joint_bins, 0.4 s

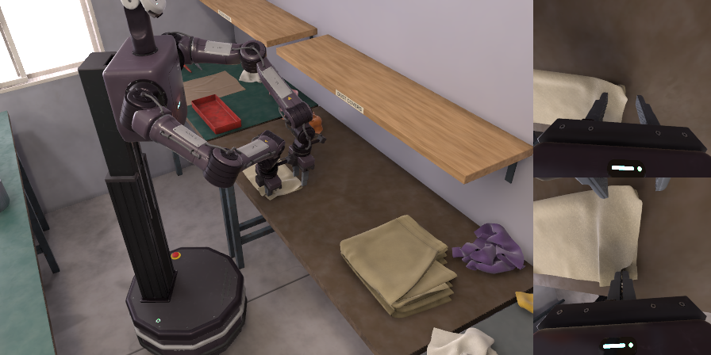R joints 67 31 -97 95 -59 -10 116, 409 -25 22, -6 30 -95, 52 -81 -29, 2. L joints 87 -2 -121 57 -67 15 2, 526 18 50, -8 6 -100, 49 -87 -9, 50. Torso joints 766. Base. Camera 551 -1492 1176, -8 80 -59, 100 5 -7

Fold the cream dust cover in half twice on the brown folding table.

131 120 126 126 123 123 127 23 128 128 128 128 128 128 128 117 128 128 128 128
